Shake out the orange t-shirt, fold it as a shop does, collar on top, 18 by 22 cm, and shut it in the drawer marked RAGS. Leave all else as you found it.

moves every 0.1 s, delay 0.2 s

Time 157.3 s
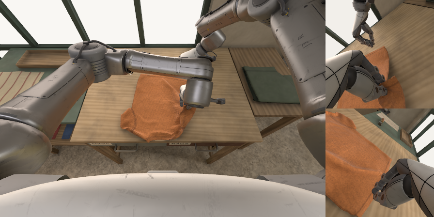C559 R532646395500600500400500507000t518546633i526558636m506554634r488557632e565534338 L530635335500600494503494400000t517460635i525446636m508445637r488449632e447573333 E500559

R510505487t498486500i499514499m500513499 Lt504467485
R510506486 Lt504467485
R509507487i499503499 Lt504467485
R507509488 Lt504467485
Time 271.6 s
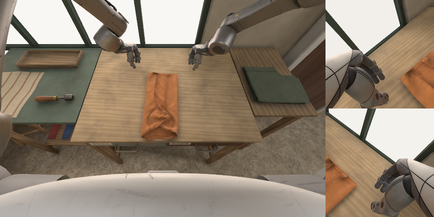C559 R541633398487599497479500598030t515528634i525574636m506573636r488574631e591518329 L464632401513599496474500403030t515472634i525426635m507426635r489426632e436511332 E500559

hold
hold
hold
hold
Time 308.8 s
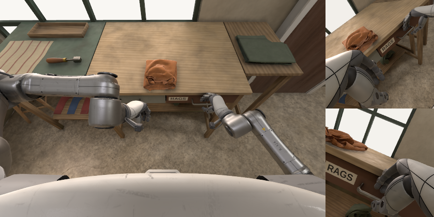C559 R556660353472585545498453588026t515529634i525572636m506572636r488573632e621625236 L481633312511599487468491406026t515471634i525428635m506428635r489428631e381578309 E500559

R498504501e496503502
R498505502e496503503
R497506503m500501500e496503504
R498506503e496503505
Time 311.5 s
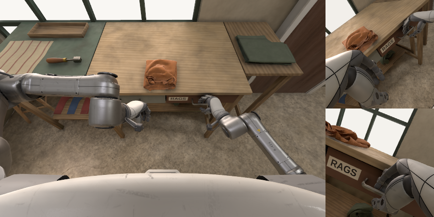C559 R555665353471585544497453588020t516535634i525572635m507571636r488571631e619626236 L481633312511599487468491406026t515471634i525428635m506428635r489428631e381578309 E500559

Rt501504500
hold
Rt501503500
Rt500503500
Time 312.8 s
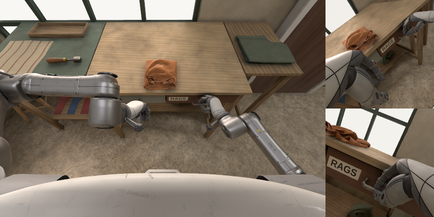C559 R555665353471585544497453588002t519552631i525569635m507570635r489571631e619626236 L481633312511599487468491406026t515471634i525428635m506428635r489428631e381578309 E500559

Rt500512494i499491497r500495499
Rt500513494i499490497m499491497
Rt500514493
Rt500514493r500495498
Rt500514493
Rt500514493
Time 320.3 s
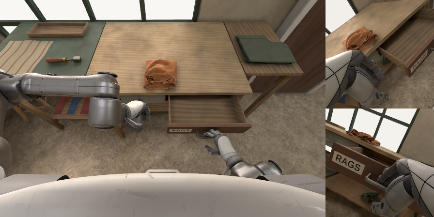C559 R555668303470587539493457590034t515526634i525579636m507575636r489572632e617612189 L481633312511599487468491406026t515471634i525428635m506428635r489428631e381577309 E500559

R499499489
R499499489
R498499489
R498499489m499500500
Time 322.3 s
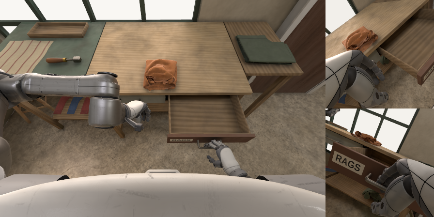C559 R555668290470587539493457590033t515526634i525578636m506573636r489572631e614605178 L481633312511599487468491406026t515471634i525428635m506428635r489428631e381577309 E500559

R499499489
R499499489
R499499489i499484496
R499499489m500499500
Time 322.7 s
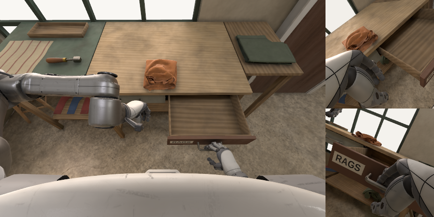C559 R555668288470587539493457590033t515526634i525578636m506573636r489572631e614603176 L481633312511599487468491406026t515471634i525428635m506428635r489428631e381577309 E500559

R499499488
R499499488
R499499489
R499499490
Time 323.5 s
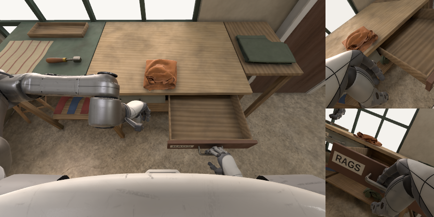C559 R555668282470587539493457590033t515526634i525578636m507573636r489572631e612599172 L481633312511599487468491406026t515471634i525428635m506428635r489428631e381577309 E500559

R499499489
R499499489r500497500
R499499489
R499499489m499500500
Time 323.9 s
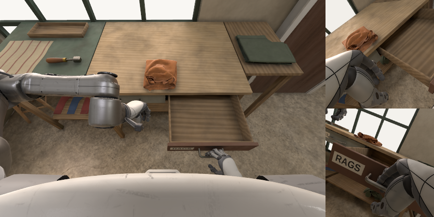C559 R555668280470587539493457590033t515526634i525578636m507573636r489572631e612598170 L481633312511599487468491406026t515471634i525428635m506428635r489428631e381577309 E500559

R499499489
R499499489m500496499r500499499
R499499489i499484497
R499499488
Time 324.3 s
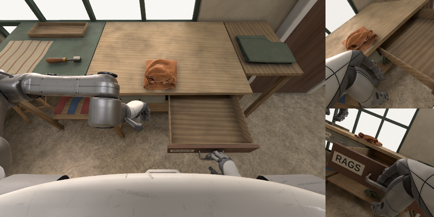C559 R555668278470587539493457590033t515526634i525578636m506573636r489571632e612596169 L481633312511599487468491406026t515471634i525428635m506428635r489428631e381577309 E500559

R499499488r500499500
R498499489
R498499489
R499499489
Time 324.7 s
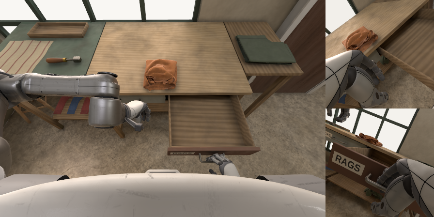C559 R555667275470587539493457590031t515526634i525577636m507571636r489571631e611594167 L481633312511599487468491406026t515471634i525428635m506428635r489428631e381577309 E500559

R499499489
R499499489
R499499489
R499499489
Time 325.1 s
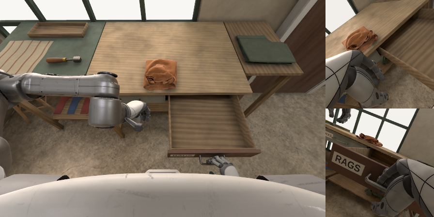C559 R555667273470587539493457590031t515526634i525576636m507571636r489570631e611593165 L481633312511599487468491406026t515471634i525428635m506428635r489428631e381577309 E500559

R498499489
R498499489m500499499
R499499491
R499499493
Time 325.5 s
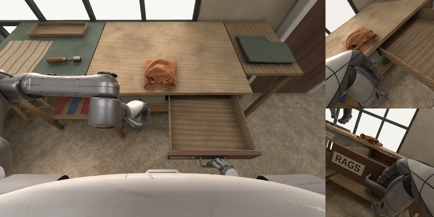C559 R555667270470587539493457590031t515526634i525576636m507571636r489570631e611591164 L481633312511599487468491406026t515471634i525428635m506428635r489428631e381577309 E500559

R499499495500499500500
Rr499500500
R499498495i499489497r499500500 Lt500502500i500498500m500498500r500498500
R500491495500498501500i500496499m500499500r501500500 L500498499
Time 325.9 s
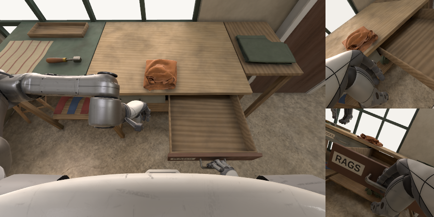C559 R555667269470587539493458590031t515526634i525576636m507571636r489570631e611590164 L481633312511599487468491406026t515471634i525428635m506428635r489428631e381577309 E500559

R503482496499497502500i501500500m500501500r501500500 L500496500501500500500
R510470496499496504500i500499500m500499499 L500494501
R518465496499494506500t500501500 L500493502
R526466498498492507500m500501500r500501500 L500493504
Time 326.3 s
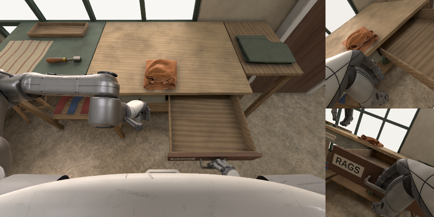C559 R555664269468587537492458591033t515526634i525577636m507575637r490573632e614588165 L481633313511599487468491406030t515472634i525426635m506427635r489426631e381577310 E500559

R531470501497492506500t500501500i500499499r499503500 L500494507
R533472504497492505500i500498499e553443551 L500494508
R531474508497492504500i500498499e546444555 L499493508
R525477515497493502500e533455550 L499492511
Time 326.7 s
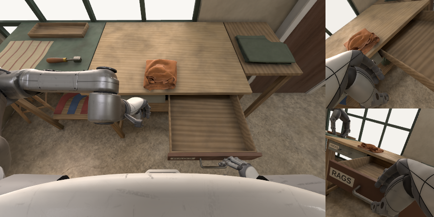C559 R565651268458585531486461591032t515527634i525576636m507573636r489573631e634569176 L481630315510599488468491406030t515472634i525426635m506426635r489426631e381575311 E500559

R515479522496495499500i500499500 L499491514
R503482532496496496500 L499490517
R495484539496497494500 L498490520
R491485542496498493500 L499490522
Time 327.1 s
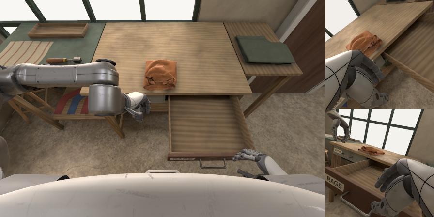C559 R575642275453586520478466591031t515527634i525574635m507574636r489574631e650550200 L481628320510599487468491406030t515472634i525426635m506426635r489426631e380571312 E500559

R488485542496498493500 L499490523
R485485540497499493500 L499491523
R483486539497500494500 L499492522500498500500
R478486537497502494500 L500494521
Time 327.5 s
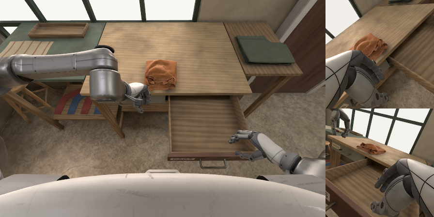C559 R572637290460590514472474592030t515527634i525574635m507574636r489574631e653553211 L481624329510599487468491406030t515472634i525426635m506426635r489426631e380567312 E500559

R475487536497503494500 L500494521501497500500
R473487536498504494500 L499495521501497500500
R473487536498504494500 L499495521501497500500
R473487536497503494500 L499496521500497500500
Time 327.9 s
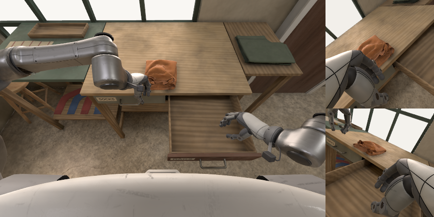C559 R564632306468594510472481594030t515527634i525574635m507574636r489574631e654571224 L481621338510599488471491405030t515472634i525426635m506426635r489426631e381564314 E500559

R473488536497503494500e477545569 L500495521500497500500
R474488536497503494500e473538570 L500495521501497500500
R473487535497504494500e470527573 L500495521501497500500
R473487536497504494500e470513573 L499495521501497501500
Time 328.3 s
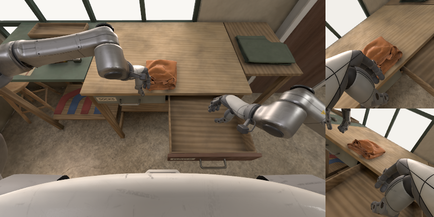C559 R554627321476597507475487596030t515527634i525574635m507574636r489574631e646592248 L481620347510599488475491404030t515472634i525426635m506426635r489426631e383563315 E500559

R473489536498503494500 L499495522
R476491537498502495500 L500497523500498500500
R477493538497501497500 L500498524
R479495540497501498500 L501499526
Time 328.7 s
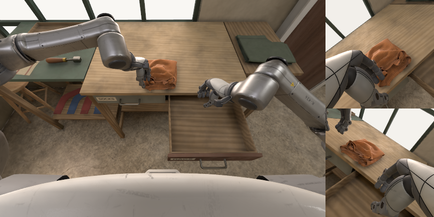C559 R543623336485599503479493598030t515527634i525574635m507574636r489574631e634599277 L481617356510599489479491403030t515472634i525426635m506426635r489426631e385561317 E500559

R481497541498500499500e472501535 L501500529
R482499541498500500500e473501530 L501501529
R482499541498500500500e473499528 L500501529
R482499541498500500500e473496528 L500500529
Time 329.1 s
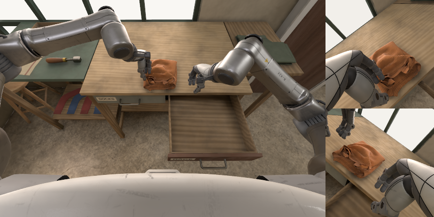C559 R534621352488599499480499598030t515527634i525574635m507574636r489574631e621599295 L482617368510599488480491403030t515472634i525426635m506426635r489426631e388561320 E500559

R483499541498500500500e472495527 L500501529
R483499541498500500500e472493526 L501501529
R483499542498499500500e470492525 L501501529
R483500541498499500500e469491524 L501501529
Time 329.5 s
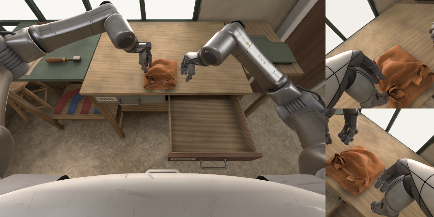C559 R526621372489599494480504598030t515527634i525574635m507574636r489574631e607596310 L482618382510599488480491403030t515472634i525426635m506426635r489426631e394562323 E500559

R483500541498500500500e469490523 L500501530
R485503541499500500500e469490521 L501504531
R488507541500500499500e470491518 L501509532
R492512540e472493515 L501515533
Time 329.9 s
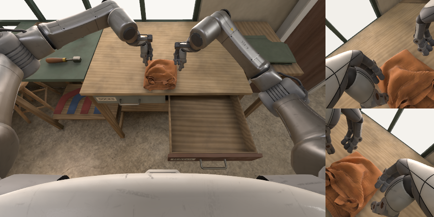C559 R518621389490599489479509597030t515527634i525574635m507574636r489574631e594592319 L482619394510599488480491403030t515472634i525426635m506426635r489426631e400563326 E500559

R495515537e476491514 L501517534
R497515530501501501500e481492510 L501516529
R499511522 L501512521
R500506511 L500507510
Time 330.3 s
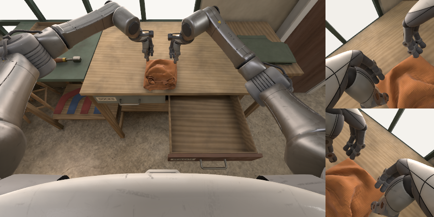C559 R515626405491599488478510597030t515528634i525574635m507574636r489574631e584588325 L482625409510599488480490403030t515472634i525426635m506426635r489426631e410566329 E500559

hold
hold
hold
hold
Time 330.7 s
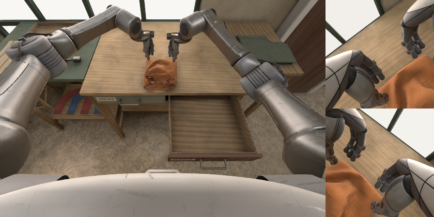C559 R514629409490599488479509597030t515527634i525574635m507574636r489574631e583588325 L482628413510599489480491402030t515472634i525426635m506426635r489426631e412568330 E500559

hold
R502499499
R502499499
hold
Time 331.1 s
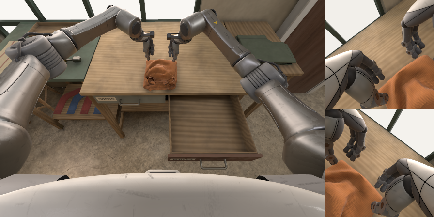C559 R514629409490599489479509597030t515527634i525574635m507574636r489574631e583588325 L482628413510599489480491402030t515472634i525426635m506426635r489426631e412568330 E500559

hold
hold
R500501501 L500501500
R501503503499500500500 L501504502499500500500
R501506506498499500500 L501507503498500501500
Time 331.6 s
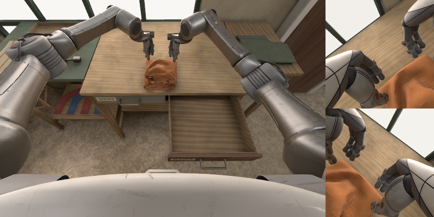C559 R515629409490599489479509597030t515527634i525574635m507574636r489574631e583588325 L482628413510599489480491402030t515472634i525426635m506426635r489426631e412568330 E500559

R501508508498499500500 L501509504498500501500
R500510507498500499500 L501510504498500501500
R500510506498501499500 L501511503498500500500
R500510504 L501511502
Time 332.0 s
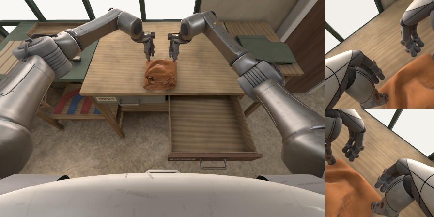C559 R515632412490598486478512597030t515527634i525574635m507574636r489574631e580587326 L482632415509599486480488403030t515472634i525426635m506426635r489426631e415569330 E500559

R500511502 L500512501499500500500
R501512500500500500500 L500512499
R501512499 L500512499
R500510498 L500510498
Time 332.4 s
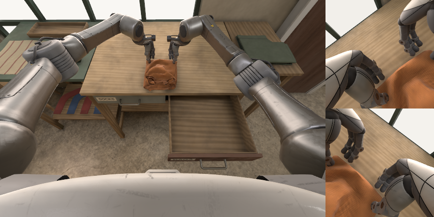C559 R515637414491598484479514597030t515527634i525574635m507574636r489574631e577587327 L483637416509598484480486403030t515472634i525426635m506426635r489426631e420571331 E500559

R500507498 L500507498
hold
hold
hold
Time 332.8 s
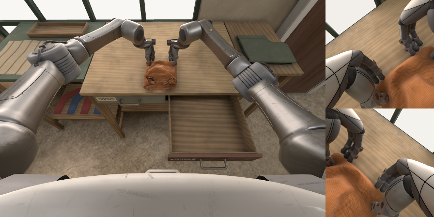C559 R515641414491598484479514597030t515528634i525574635m507574636r489574631e576588326 L483641416509598484480486403030t515472634i525426635m506426635r489426631e421574331 E500559

hold
hold
R500499498
hold
R500499498
Rt500500501 L500499498
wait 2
R500500499 L500500498
L500501498
R500500498 L500501498
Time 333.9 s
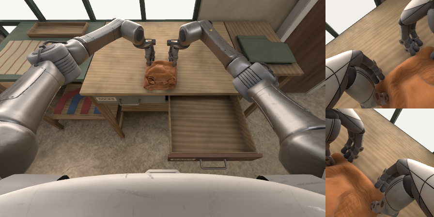C559 R515642414491598484479514597030t515528635i525574635m507574636r489574631e576589326 L483641416509598484480486403030t515472634i525426635m506426635r489426631e420574331 E500559

R500500498t500500499 L501501498
L501501498
R500500499
Li500500501
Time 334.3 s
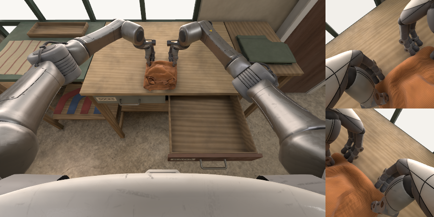C559 R515642414491598484479514597030t515528634i525574635m507574636r489574631e576589326 L483642416509598484480486403030t515472634i525426635m506426635r489426631e421574331 E500559

hold
L500500499
hold
R500500498
L500500498
L500501498i501500499
